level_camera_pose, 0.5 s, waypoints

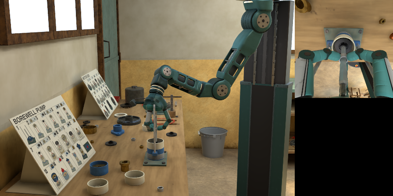R 27 437 1464, 0 100 0, 55 0 83, 16, tips 0 -18 135, 14 8 136, -13 8 136. Base. Camera 565, 0 20 98, 100 2 0
R507609616500600500555500583016t500500500i500500500m500500500 B500500500

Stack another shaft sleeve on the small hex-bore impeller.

R507613616500600500555500583001t500505497i495494496m506493495
